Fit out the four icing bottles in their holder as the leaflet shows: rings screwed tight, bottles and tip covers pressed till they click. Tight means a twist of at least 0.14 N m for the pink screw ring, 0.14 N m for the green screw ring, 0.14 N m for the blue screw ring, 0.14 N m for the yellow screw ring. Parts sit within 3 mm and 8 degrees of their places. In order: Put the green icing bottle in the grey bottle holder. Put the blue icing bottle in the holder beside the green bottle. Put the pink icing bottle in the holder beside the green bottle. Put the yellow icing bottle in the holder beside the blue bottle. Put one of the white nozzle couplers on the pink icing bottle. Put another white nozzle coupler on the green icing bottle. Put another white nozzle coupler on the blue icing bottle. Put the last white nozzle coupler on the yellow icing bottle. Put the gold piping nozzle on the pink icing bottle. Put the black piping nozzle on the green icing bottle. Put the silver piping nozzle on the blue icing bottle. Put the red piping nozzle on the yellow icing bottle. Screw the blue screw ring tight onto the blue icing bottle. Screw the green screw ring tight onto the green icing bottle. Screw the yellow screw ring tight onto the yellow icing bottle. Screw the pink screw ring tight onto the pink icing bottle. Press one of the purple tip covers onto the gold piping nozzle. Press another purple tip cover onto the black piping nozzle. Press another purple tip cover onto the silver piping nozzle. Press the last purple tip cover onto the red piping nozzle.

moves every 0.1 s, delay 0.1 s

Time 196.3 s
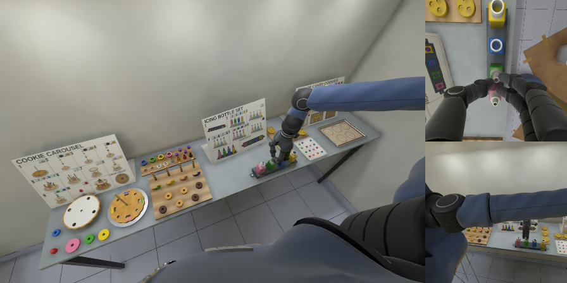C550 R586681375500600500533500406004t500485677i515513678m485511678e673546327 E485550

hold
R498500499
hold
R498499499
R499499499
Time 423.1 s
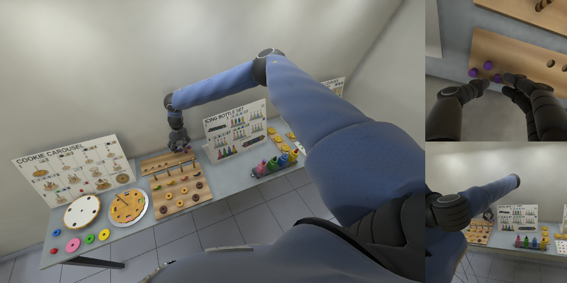C550 R451705407494599509417500444024t500476677i515523678m485523678e553565385 E485550

R502509500t500504500i500497500m500497500
Rt500505500i500496500m500496500
R501501499t500505500m500496500
Rt500505500i500496500m500496500
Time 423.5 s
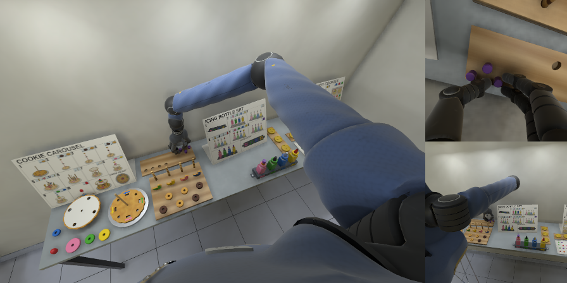C550 R451708407494599509417500444017t500480677i515520678m485520678e552567385 E485550

Rt500505500i500496500m500496500
Rt500505500m500496500
R502500499t500505500i500496500m500496500
Rt500500499i500496500m500501500
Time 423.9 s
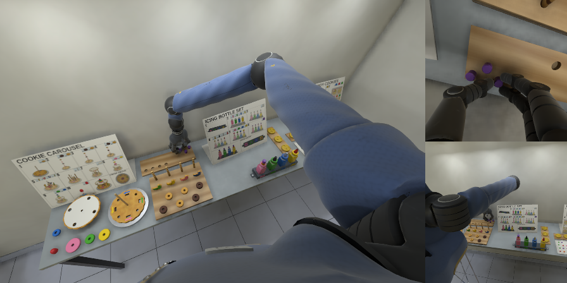C550 R451708407494599509417500444009t500485677i515517678m485516678e552567385 E485550

Rt500501499i500501500m500499500
Rt500504498i500499499m500497499
Rt500508497i500497498m500494498
Rt500509497i500495499m500494498
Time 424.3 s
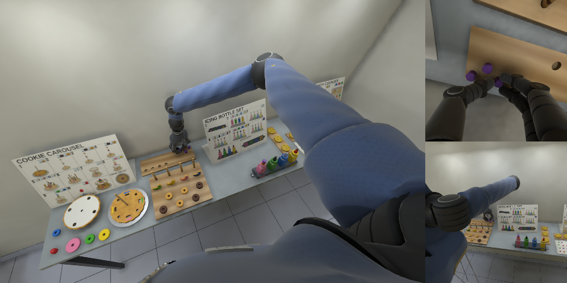C550 R451708407494599509417500444007t500487676i515516677m485516678e553567385 E485550

Ri500495499m500494498
Rt500506498
hold
hold
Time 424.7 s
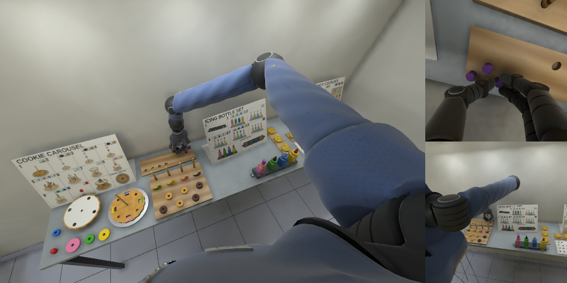C550 R451708407494599509417500444006t500487676i515516677m485516678e553567385 E485550

R501491498
R502481495
R505466485e504480503
R510457473
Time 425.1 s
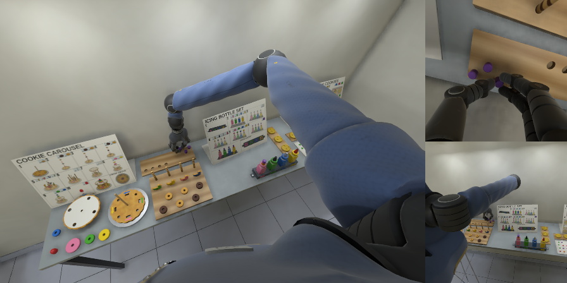C550 R452697403494599510417500444006t500487676i515516678m485516678e555561385 E485550

R520455466
R532462463
R543471465e538482499
R551478469
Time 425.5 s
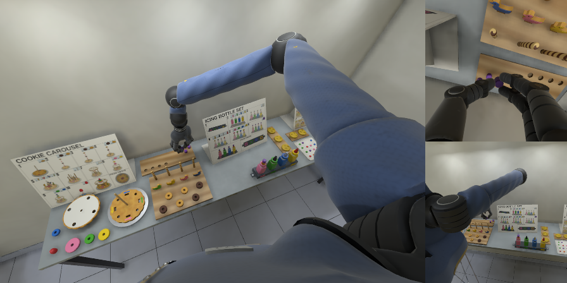C550 R466683389493599511417500444006t500487676i515516678m485516678e570551386 E485550

R556483474
R559489477
R562492481e554493489
R563493484
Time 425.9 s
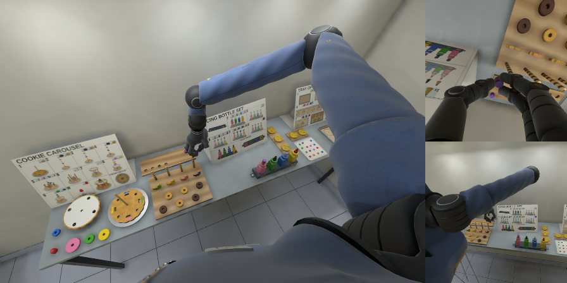C550 R488678381493599510417500443006t500487676i515516678m485516678e593547382 E485550

R563494487
R564496489e559499478
R565495491e559496475
R564495493e559497471
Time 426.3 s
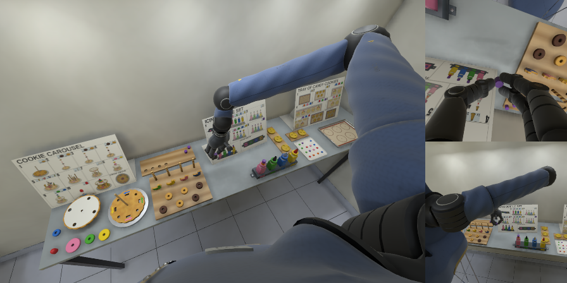C550 R517676377493599510418500443006t500487676i515516678m485516678e620544372 E485550

R563495494e557498468
R563496495e556499464
R563495496e556498460
R563494497500500500500e554499456
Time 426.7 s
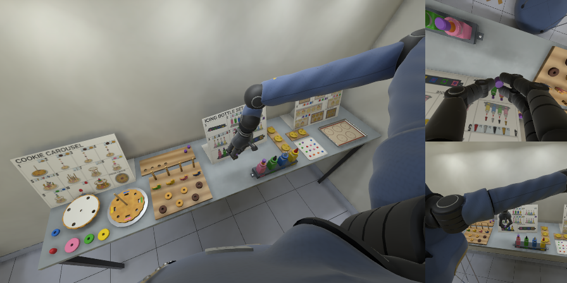C550 R544674375493599510418500443006t500487676i515516678m485516678e647544355 E485550

R562493498e549498455
R563496498e546504453
R563493500e543503451
R561495501e537502452
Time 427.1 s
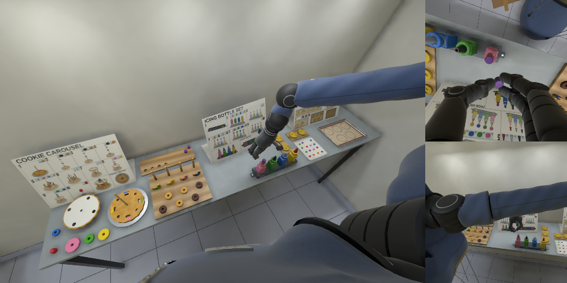C550 R571672376493599510418500443006t500487676i515516678m485516678e669544332 E485550

R557500501e530503457
R548503501
R530508501
R514512500
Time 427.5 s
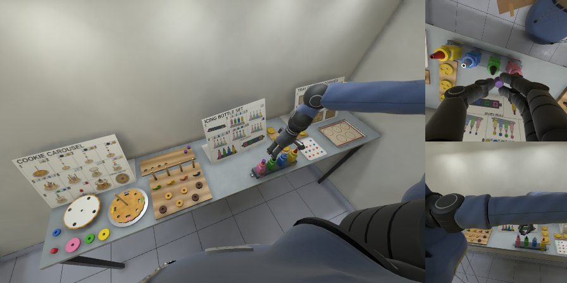C550 R588673377493599509417500444006t500487676i515516678m485516678e681546315 E485550

R503509500
Rt500505498i500495498m500493497
hold
hold
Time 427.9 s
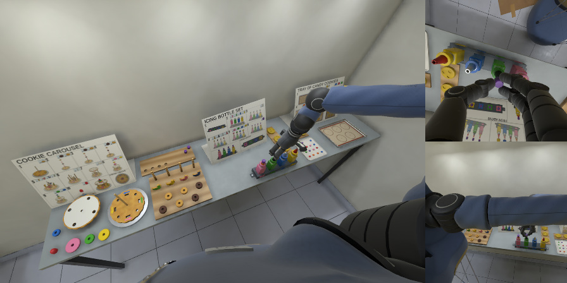C550 R589675377494599510418500443006t500487676i515516677m485515677e681546314 E485550

hold
hold
R498499498
R497499498
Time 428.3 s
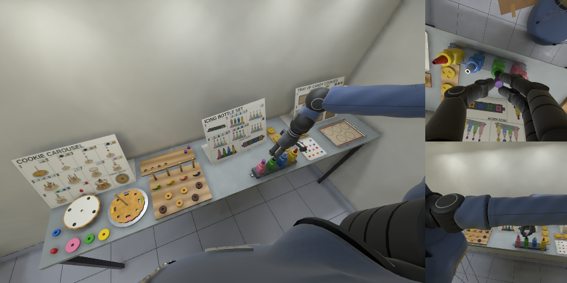C550 R589675377494599510417500443006t500487676i515515677m485515677e681546315 E485550

hold
hold
R500499499
R500500499t500507498i500494498
R501504500t500513495i500490496m500489496
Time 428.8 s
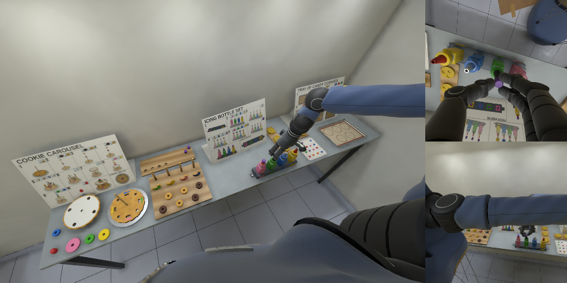C550 R588675377494599510417500444006t500487676i515515677m485515677e681546315 E485550

R502510500t500517492i500487494m500486494
R501512500m500485494
R500512499t500512495i500490497m500488496
R500511498t500510496i500491497m500489496
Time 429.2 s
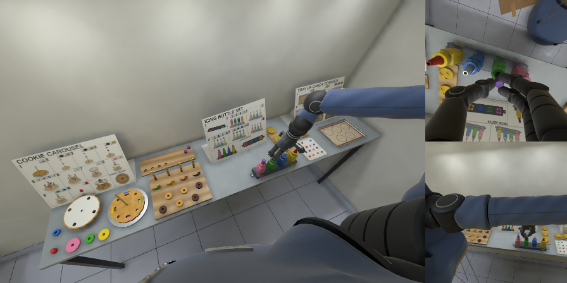C550 R589680377494599509418500443004t500488676i515514677m485515677e680548316 E485550

R500510498t500511495
Rt500513494i500489496m500488495
R501508499t500517492m500488496
Rt500518491i500489496m500487495
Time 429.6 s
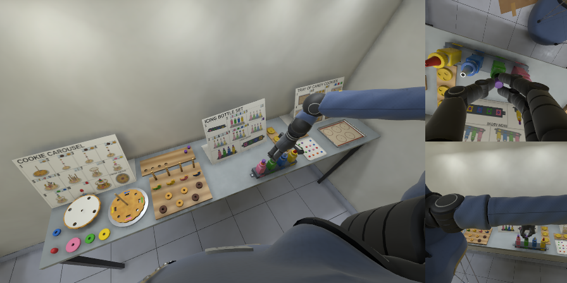C550 R589681378493599510418500443004t500488676i515514676m485514676e680548317 E485550

Rm500487496
Rt500518492
R501504498
R501501498
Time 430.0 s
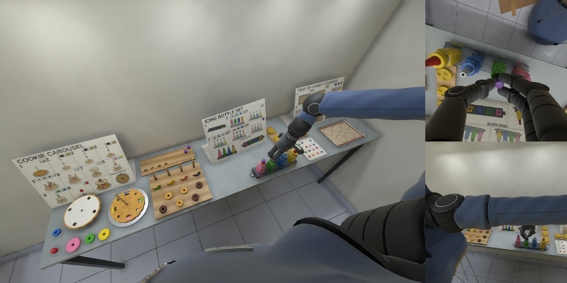C550 R589681378493599510418500443003t500488675i515514676m485514677e680548317 E485550

R501498498
R501496498
R500496498
hold
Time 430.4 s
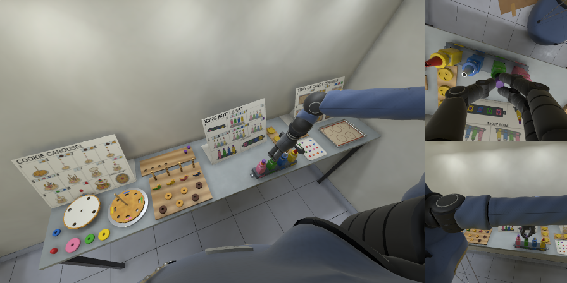C550 R589680377493599509417500444004t500489676i515515677m485514678e680548316 E485550

hold
Rt500513493i500489496m500489495
Rt500505498i500496499m500496499
Rt500499500i500501500m500501500
Rt500498500i500502500m500502500
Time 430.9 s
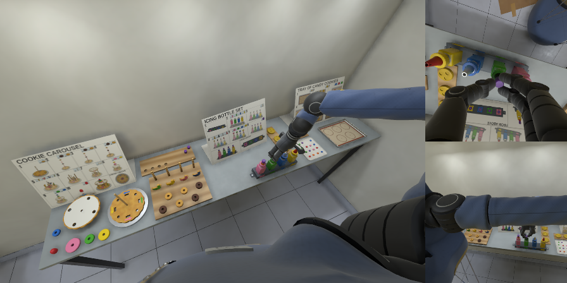C550 R589680377494599510417500443007t500487676i515516677m485516678e680548316 E485550

Rt500498500i500503500m500503500
Rt500497500i500504500m500504500
Rt500490500i500508500m500507500
Rt500491500i500509500m500508500
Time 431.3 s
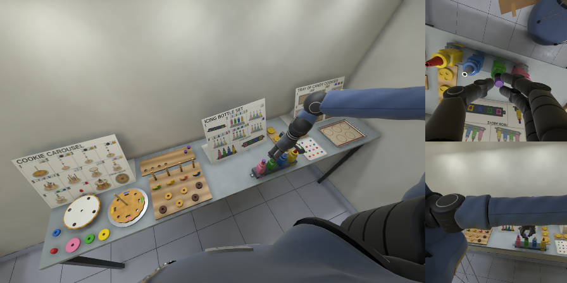C550 R589680377494599510417500443019t500480676i515522677m485521678e680548316 E485550

Ri500506500m500504500
Ri500500501m500501500
Ri500497500m500498500
Ri500497500
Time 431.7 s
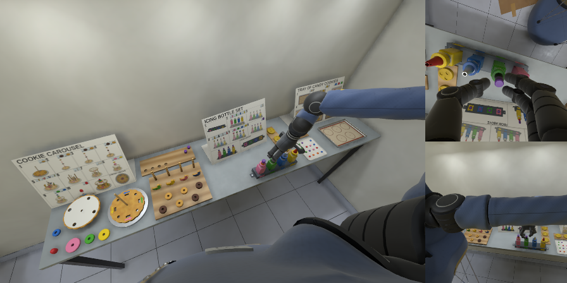C550 R589680377494599510417500443025t500476676i515524678m485523678e680548316 E485550

Ri500498500m500499500
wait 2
R498492499
R494485500
R478482504e484491525
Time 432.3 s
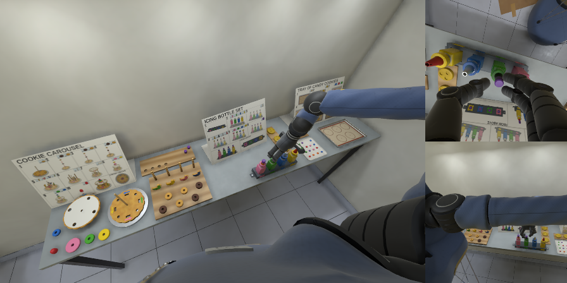C550 R588678377494599510417500443024t500476676i515523678m485522678e680547315 E485550

R460484507e472489544
R446489509499501499500e461489557
R440494509499502499500e451492564
R436496507499503499500e446493564
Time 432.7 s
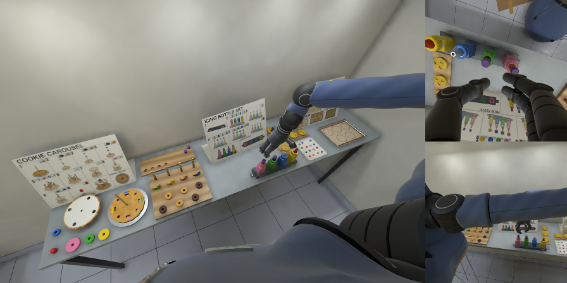C550 R567671381494599509417500445024t500476676i515523678m485522678e667542335 E485550

R435498505499504499500e441493562
R435500502498504499500e438498558
R435499501498504499500e436500553
R437500500498505499500e434501548
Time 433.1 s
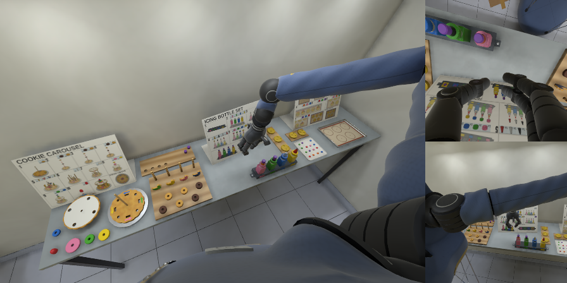C550 R540672382497600507413501450024t500476676i515523678m485522678e643541358 E485550

R435500498498505500500e431502544
R435501497499504500500e433504538
R436502496499504500500e431504534
R438503496498504499500
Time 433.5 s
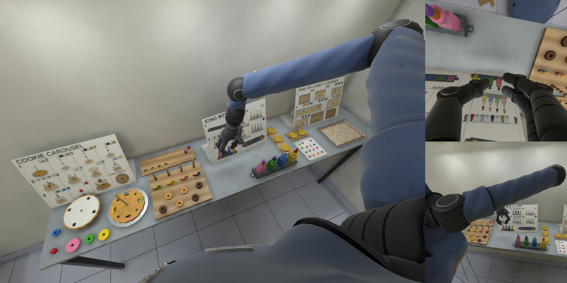C550 R513672381498600505410501456024t500476676i515523678m485522678e615541374 E485550

R437504497498505500500
R438508499498505500500
R439510503499504500500e434512517
R442516512499504500500
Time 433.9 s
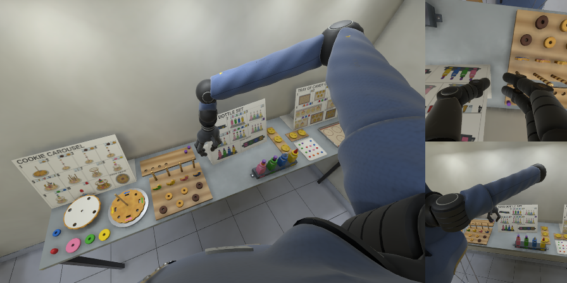C550 R486676381500600502407500462024t500476676i515523678m485522678e587545383 E485550

R447522520499504500500
R456527529499503500500
R464531537500502500500e455524502
R474534540e461524500
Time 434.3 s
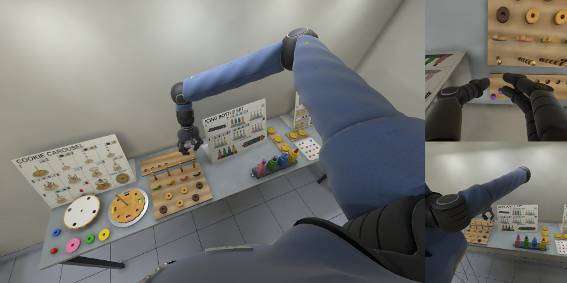C550 R468686390501600499406501466024t500476676i515523678m485522678e565553386 E485550

R481533537e468524498
R490527525e477522498
R497519513e487516498
R502510504e493511499
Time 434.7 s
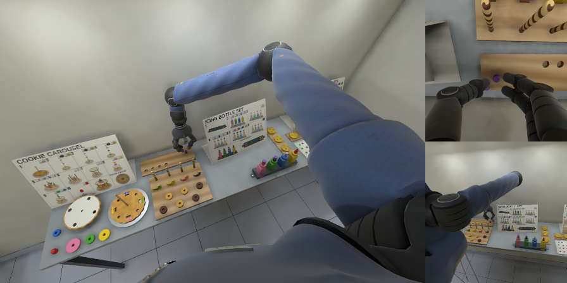C550 R459699403501600499406501467024t500476676i515523678m485522678e556561385 E485550

hold
R502500499501500501500
hold
hold
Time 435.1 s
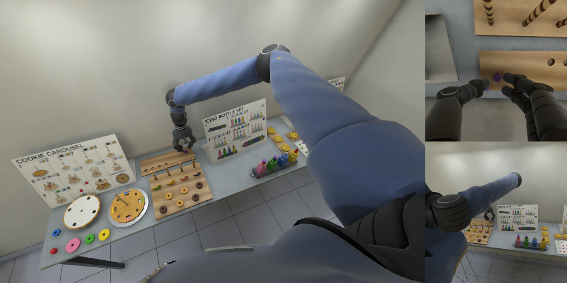C550 R459700404500600500406500467024t500476676i515523678m485522678e556561386 E485550

R502504500
R502508500
R502512499
R502513499
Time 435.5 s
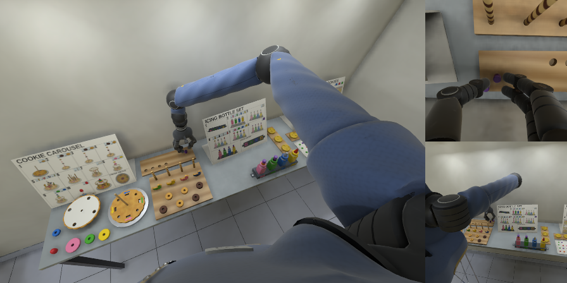C550 R460702404500600500406500467024t500476676i515523678m485522678e556563385 E485550

R502513499
R501509500t500503500i500496500m500496500
R501505499t500504500i500495500m500495500
Rt500504500m500495500
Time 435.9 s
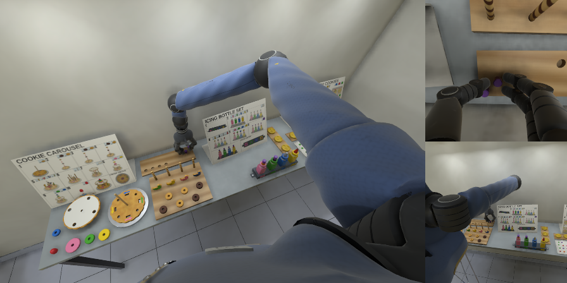C550 R460707404500600500406500467021t500477676i515521678m485521678e555566385 E485550

Rt500504500i500495500m500495500
Rt500504500i500495500m500495500
Rt500504500i500495500m500495500
Rt500504500i500495500m500495500
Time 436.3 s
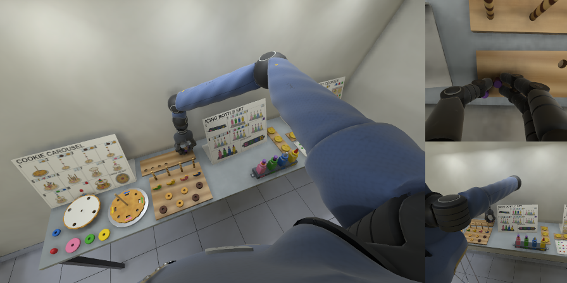C550 R460708404500600500406500467011t500482676i515516678m485515678e555566385 E485550

Rt500499500i500500499m500495500
Rt500502499i500498499m500498499
Rt500505498i500496498m500497498
Rt500508497i500495499m500496498
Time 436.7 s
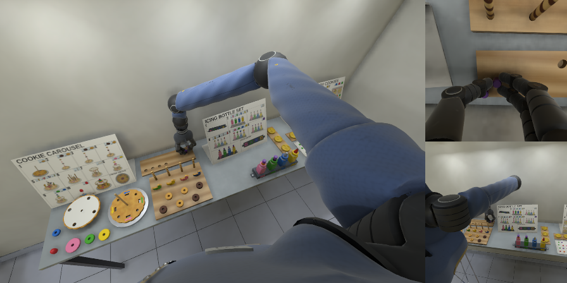C550 R460708404500600500406500467009t500482677i515514678m485513678e555566385 E485550

Rt500506498i500496499m500497499
Rm500497499
Rm500496498
hold
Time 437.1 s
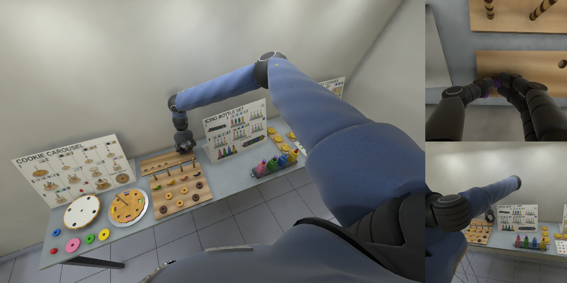C550 R460708404500600500406500467008t500483676i515514678m485513678e555566385 E485550

hold
hold
Rt500506498i500496498
R503499499
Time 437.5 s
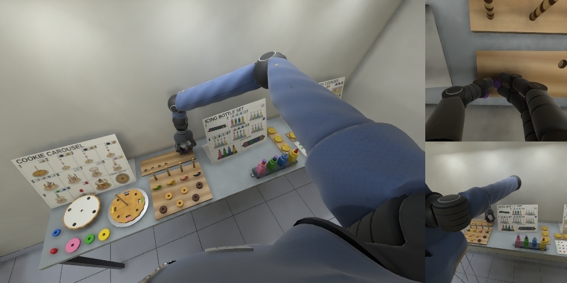C550 R460708404500600500406500467008t500483676i515514678m485513678e555566385 E485550

hold
hold
hold
R502490499i500495499
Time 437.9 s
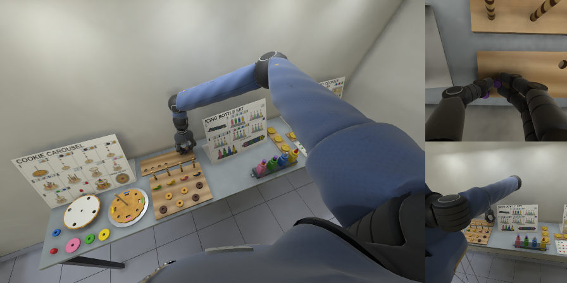C550 R460708404500600500406500467007t500484676i515514678m485513678e555566385 E485550

R503478497e500490501
R508463489t500506498m500495499e507478503
R513453477i500495498e516472503
R523452467t500507497m500495498
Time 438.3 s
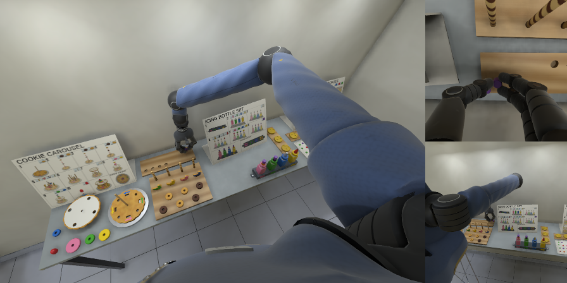C550 R462696401500600501406500467007t500484676i515514678m485513678e562556386 E485550

R532458462
R543469462
R551477467m500495498e545487495
R559484474e551489492
